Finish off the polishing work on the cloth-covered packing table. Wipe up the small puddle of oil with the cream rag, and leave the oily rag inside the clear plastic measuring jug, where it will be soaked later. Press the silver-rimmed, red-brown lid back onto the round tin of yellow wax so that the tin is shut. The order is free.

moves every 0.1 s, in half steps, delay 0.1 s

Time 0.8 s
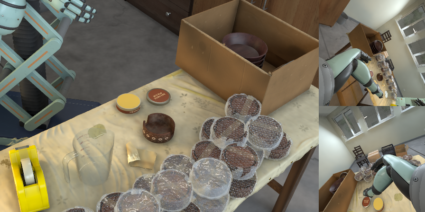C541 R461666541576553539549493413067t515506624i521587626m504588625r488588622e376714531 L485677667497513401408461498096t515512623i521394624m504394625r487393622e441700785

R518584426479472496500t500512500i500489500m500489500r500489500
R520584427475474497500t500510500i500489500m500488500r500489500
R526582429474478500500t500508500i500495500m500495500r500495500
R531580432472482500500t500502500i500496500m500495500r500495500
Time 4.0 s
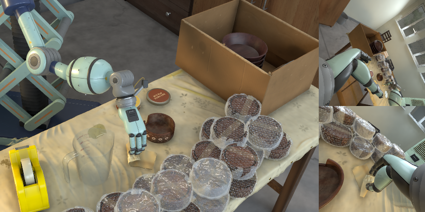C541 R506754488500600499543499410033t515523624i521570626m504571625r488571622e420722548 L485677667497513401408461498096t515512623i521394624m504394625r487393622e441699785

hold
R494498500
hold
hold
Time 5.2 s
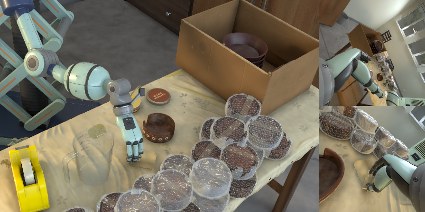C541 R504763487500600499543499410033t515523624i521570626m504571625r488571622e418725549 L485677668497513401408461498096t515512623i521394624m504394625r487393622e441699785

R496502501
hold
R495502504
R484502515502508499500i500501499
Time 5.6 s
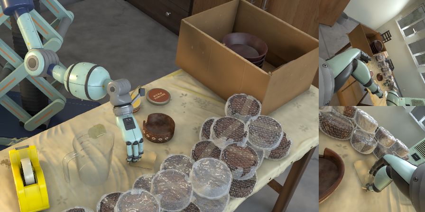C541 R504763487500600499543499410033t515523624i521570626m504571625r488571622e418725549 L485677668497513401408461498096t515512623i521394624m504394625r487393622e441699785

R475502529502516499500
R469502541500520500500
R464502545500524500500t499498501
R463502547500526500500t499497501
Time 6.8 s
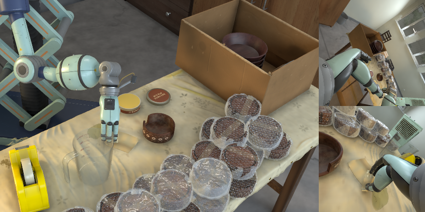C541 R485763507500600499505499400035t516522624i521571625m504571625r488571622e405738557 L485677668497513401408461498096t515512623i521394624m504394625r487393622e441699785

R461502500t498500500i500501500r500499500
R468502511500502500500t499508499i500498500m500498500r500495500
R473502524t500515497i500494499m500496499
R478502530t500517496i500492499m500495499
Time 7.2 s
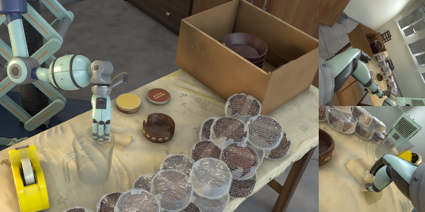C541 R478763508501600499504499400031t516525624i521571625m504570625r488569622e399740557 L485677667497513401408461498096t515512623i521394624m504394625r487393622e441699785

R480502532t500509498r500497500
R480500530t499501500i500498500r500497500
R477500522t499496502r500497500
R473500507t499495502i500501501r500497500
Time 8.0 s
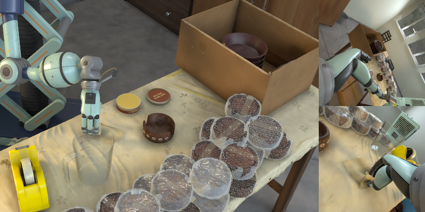C541 R469763512500600499504499400019t516531624i521565625m504565625r488562622e390744559 L485677668497513401408461498096t515512623i521394624m504394625r487393622e441699785

R468500489
R473500507
R479500523t499499500
R483500533e499504507
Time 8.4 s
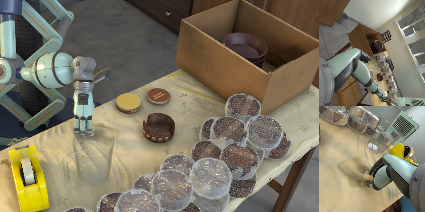C541 R463763512500600499504499400019t516531624i521565625m504565625r488560622e385744559 L485677667497513401408461498096t515512623i521394624m504394625r487393622e441699785

R482500531
R476500520t500495500i500503500m500504500r500509500
R470502510t500493500i500506500m500506500r500510500
R468500500i500506500r500510500
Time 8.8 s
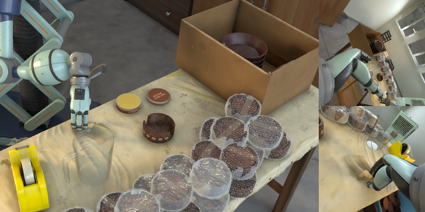C541 R459763517500600499504499400024t515528624i521567625m504566625r488564622e381745561 L485677668497513401408461498096t515512623i521394624m504394625r487393622e441699785

R470500490i500505500
R481500490i500503500
hold
Rt500499501
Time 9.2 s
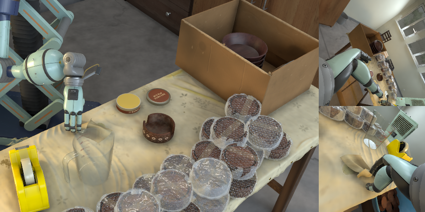C541 R455763516500600499504499400033t515523624i521572625m504570625r488571622e376746562 L485677668497513401408461498096t515512623i521394624m504394625r487393622e441699785

Ri499501501
R496500500
R489502494i499500500
R482502488i500499500
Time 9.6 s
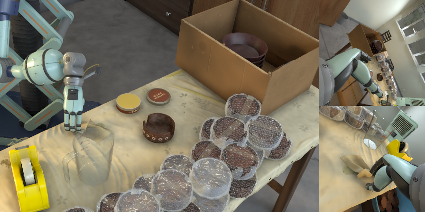C541 R454763516500600499504499400034t516523625i521573626m504570625r488571622e376746562 L485677668497513401408461498096t515512623i521394624m504394625r487393622e441699785

R477502486t499500500i500499500
R474502484
R475502486
R474502489
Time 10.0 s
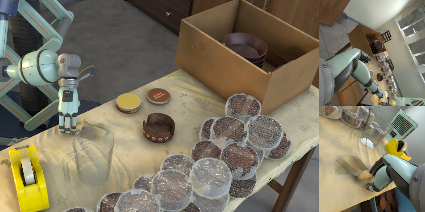C541 R450763513500600499504499400034t515522625i521571625m504570625r488571622e373745561 L485677668497513401408461498096t515512623i521394624m504394625r487393622e441699785

R474502489
R472502490t499500499i501500500
R473502491
R475502493
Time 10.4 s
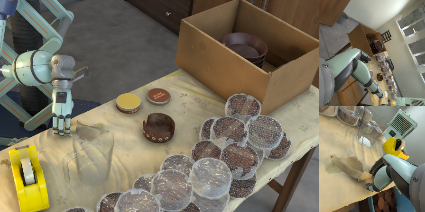C541 R445763511500600499505499400033t515523624i521571625m504570625r488571622e369745562 L485677668497513401408461498096t515512623i521394624m504394625r487393622e441699785

R483502494
Ri499501500
hold
hold
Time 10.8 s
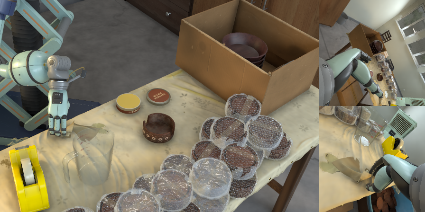C541 R443763510500600498505498400033t515522624i521570625m504570625r488571622e366745562 L485677668497513401408461498096t515512623i521394624m504394625r487393622e441699785

R498486501502492499500t500496500i499506500m500505500r500504500
R498470501502484499500t500492500i499511500m500508500r500508500
R499462498500478500500t501490500i500512500m500511500r500510500e503482471
R502466499500472500500i500507500
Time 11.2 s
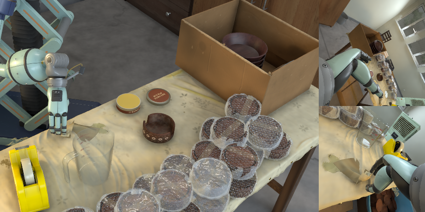C541 R443759510500600499512499401045t514518624i520578625m504576625r488577622e365744561 L485677667497513401408461498096t515512623i521394624m504394625r487393622e441699785

R506476498500466500500i501502500
R509486496500464500500
R509492496500462500500
R509496496502462499500
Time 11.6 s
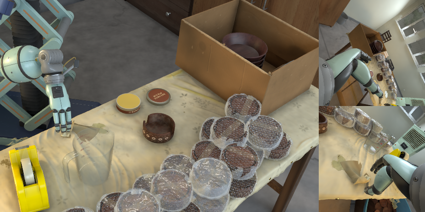C541 R445755510500600499537499407055t515512624i521582625m504582625r488582622e361740557 L485677668497513401408461498096t515512623i521394624m504394625r487393622e441699785

R509498496502464499500
R509496496500464500500
R509496496500462500500
R511498496502462499500
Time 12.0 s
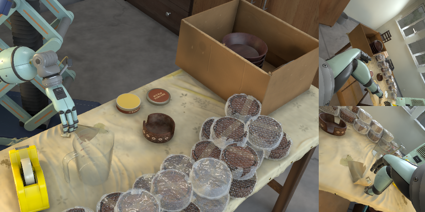C541 R448754509500600499561499421055t515512624i521582625m504582625r488582622e358737554 L485677668497513401408461498096t515512623i521394624m504394625r487393622e441699785

R511498496501464497500
R509498496499464498500
R509498496500462500500
R509496496502462499500
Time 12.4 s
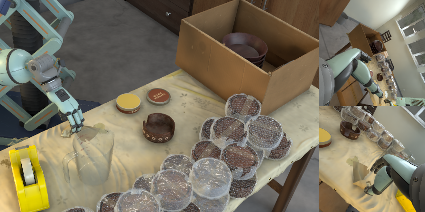C541 R450754508500600499581499441055t515512624i521582625m504582625r488582622e355733551 L485677667497513401408461498096t515512623i521394624m504394625r487393622e441699785

R509496496502464499500
R509498496500464500500
R509498496500464500500
R509496496500462500500
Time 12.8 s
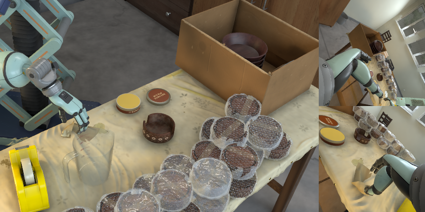C541 R453754507500600499594499465055t515512624i521582625m504582625r488582622e355729546 L485677667497513401408461498096t515512623i521394624m504394625r487393622e441699785

R509496496502464499500
R509498496502468499500
R506498498500474500500
R504498499500482500500
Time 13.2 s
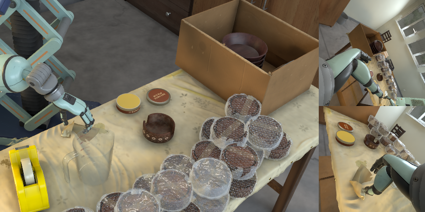C541 R456753506501600500600499490055t515512624i521582625m504582625r488582622e358724542 L485677667497513401408461498096t515512623i521394624m504394625r487393622e441699785

hold
hold
hold
R497508503499492498500
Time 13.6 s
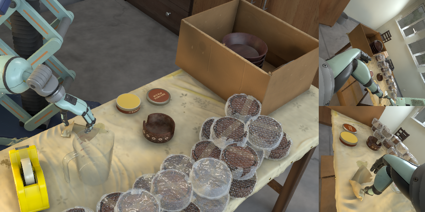C541 R456753506500600500600500496055t515512624i521582625m504582625r488582622e359723540 L485677668497513401408461498096t515512623i521394624m504394625r487393622e441699785

R497516503499484498500
R497522503500482500500
R498522505500484500500
R498526505502490499500
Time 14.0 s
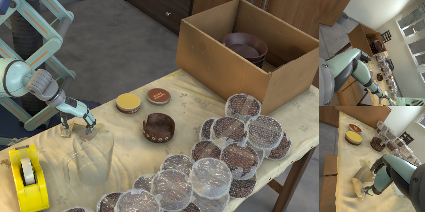C541 R456757506501600500600499506055t515512624i521582625m504582625r488582622e359723540 L485677667497513401408461498096t515512623i521394624m504394625r487393622e441699785

R497526503500494500500
R496526501500498500500
R496524501
R498514501
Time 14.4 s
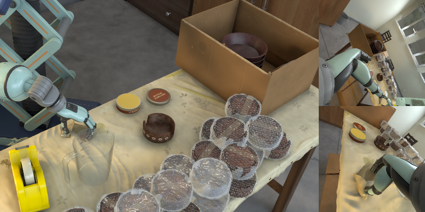C541 R456763507501600500599499510055t515512624i521582625m504582625r488582622e360724541 L485677668497513401408461498096t515512623i521394624m504394625r487393622e441699785

hold
Rt500500501m500500501
hold
Rt499501501i499500500
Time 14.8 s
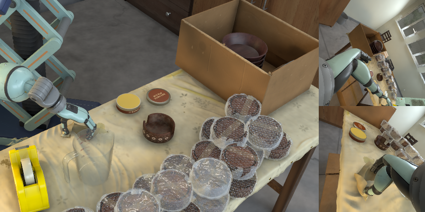C541 R456763507501600500599499510056t515511624i521581625m504581625r488582622e360725541 L485677668497512401408461498096t515512623i521394624m504394625r487393622e441699785

Rt497488500
Rt496482499
Rt496479498
Rt497480497
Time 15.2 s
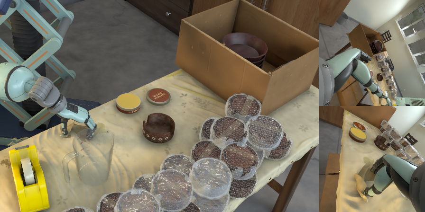C541 R457763507501600500599499510065t513501625i520582625m504581625r488582622e360725541 L485677668497512401408461498096t515512623i521394624m504394625r487393622e441699785

Rt498484496
hold
hold
hold
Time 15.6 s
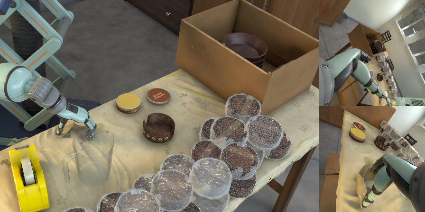C541 R457763507502600500599498510084t510482621i520582625m504581625r488582622e360725542 L485677668497513401408461498096t515512623i521394624m504394625r487393622e441699785

hold
hold
Rt499497498
Rt499491495
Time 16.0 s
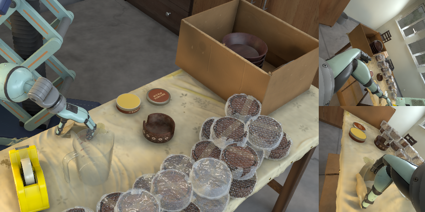C541 R457763507502600500599498510085t510481620i520582625m504581625r488582622e360725542 L485677668497513401408461498096t515512623i521394624m504394625r487393622e441699785

hold
hold
hold
hold
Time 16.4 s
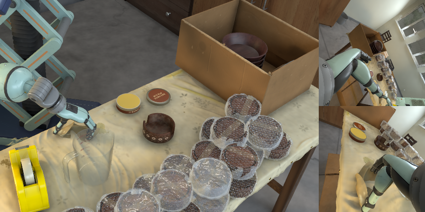C541 R457763507502600500599498510094t509473615i520582625m504581625r488582622e360725542 L485677668497512401408461498096t515512623i521394624m504394625r487393622e441699785

hold
hold
hold
R500504504501494502500
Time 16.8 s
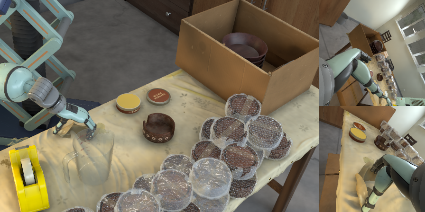C541 R457763507502600500599498510094t509473615i520582625m504581625r488582622e360725542 L485677668497512401408461498096t515512623i521394624m504394625r487393622e441699785

R506502510501486502500
R510502515501482502500
R512502519501480502500
R512504519501480502500
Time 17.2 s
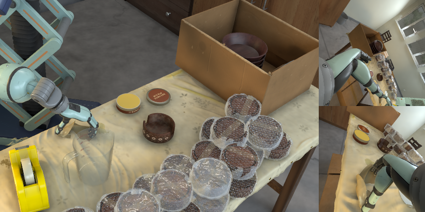C541 R459763509502600500598498520093t509473615i520581625m504579625r488582622e361724540 L485677668497513401408461497096t515512623i521394624m504394625r487393622e441699785

R514504518501478502500
R514504518501480502500
R514504518503482501500
R511504517503484501500
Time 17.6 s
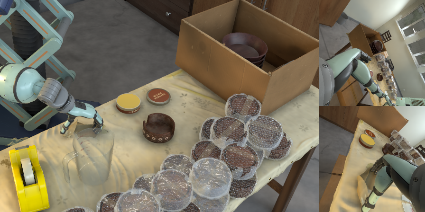C541 R462763512501600500594499534092t509473615i520580625m504578625r488582622e365723538 L485677668497513401408461497096t515512623i521394624m504394625r487393622e441699785

R510502513501488502500
R509502512501490502500
R509504512501490502500
R509504512500492500500
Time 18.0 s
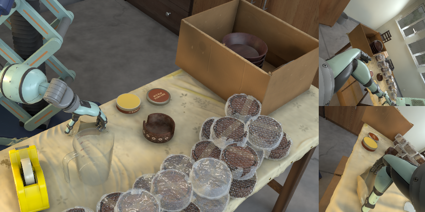C541 R465763514501600500591499542092t509473615i520580625m504578625r488582622e369722537 L485677668497513401408461498096t515512623i521394624m504394625r487393622e441699785

R509504512500492500500
R509504512501492502500
R509502512501494502500
R511504511501494502500
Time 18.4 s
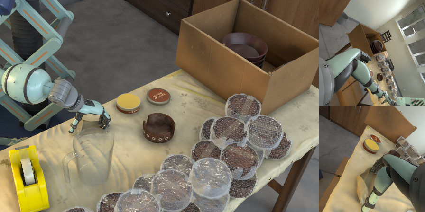C541 R467763516501600500588499547092t509473615i520580625m504578625r488582622e371721536 L485677668497513401408461498096t515512623i521394624m504394625r487393622e441699785

R511504511
R510504509
R509504507
R509504507
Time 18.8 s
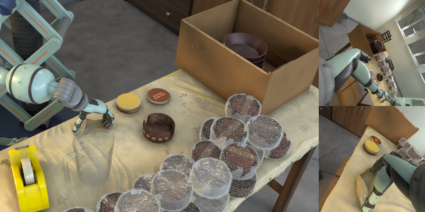C541 R470763518501600500587499549091t509473615i520580625m504578625r488582622e374721536 L485677668497513401408461498096t515512623i521394624m504394625r487393622e441699785

R509504507500502500500
R509504507500504500500
R511504506
R510504504501504502500
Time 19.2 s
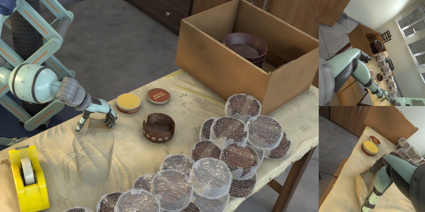C541 R473763519501600500588499547092t509473615i520580625m504578625r488582622e376721536 L485677668497513401408461498096t515512623i521394624m504394625r487393622e441699785

R510504504501506502500
R510504504500506500500
R509504505500504500500
R504504505
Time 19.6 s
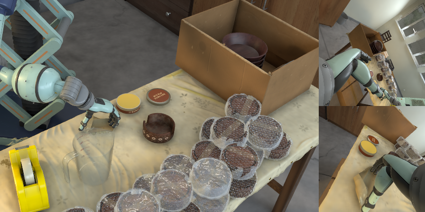C541 R475763519501600501590498544092t509473615i520580625m504578625r488582622e378722536 L485677668497513401408461498096t515512623i521394624m504394625r487393622e441699785

hold
hold
hold
R496490501499504503500
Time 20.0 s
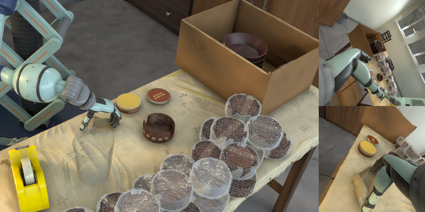C541 R476763520501600501590498544092t509473615i520580625m504578625r488582622e378722536 L485677668497513401408461498096t515512623i521394624m504394625r487393622e441699785

R496476501501508502500
R495472498500514500500
R492476497499522498500
R492482497499528498500 L496498500
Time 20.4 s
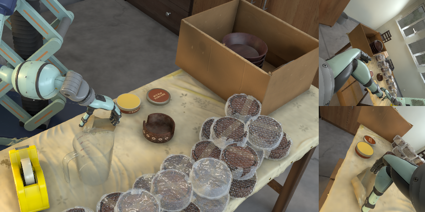C541 R476759519501600500593499537094t509473615i520581625m504582626r488582622e377721536 L485677667497513401408461498096t515512623i521394624m504394625r487393622e441699785

R493488499500528500500e502498499
R495492498500522500500
R495492498500516500500
hold
